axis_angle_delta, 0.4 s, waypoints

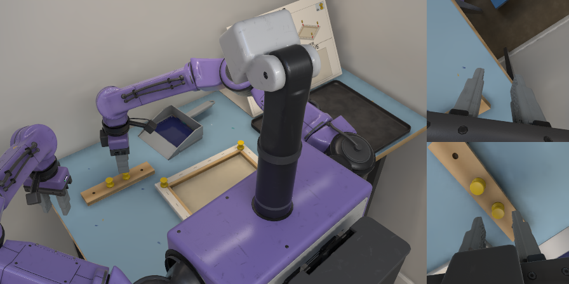R 589 -19 76, 1 0 -100, 85 -53 1, 38. L 541 202 108, 0 0 -100, 77 63 0, 38. Base. Camera -272 419 1005, 55 -49 -68, -67 -74 -1

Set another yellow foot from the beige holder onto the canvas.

right position: 0.0 -0.1 -4.0; rotation: -0.10 0.99 0.06 0.8
left position: 0.0 0.0 0.0
